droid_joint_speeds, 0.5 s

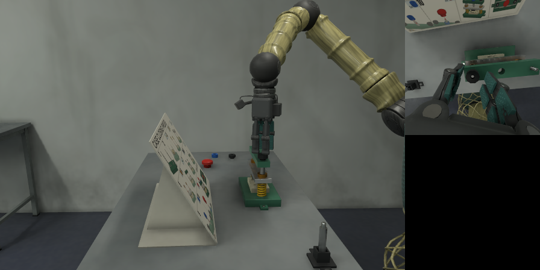R joints 145 31 42 116 129 64 87, 632 -118 187, 0 1 -100, -53 -85 -1, 46. Torso joints 456. Camera 946 785 439, -14 -96 -22, -99 15 -2

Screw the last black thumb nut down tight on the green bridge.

[0.25, 0.22, 0.06, -0.01, -0.11, 0.27, -0.46, 0.59, 0.000]
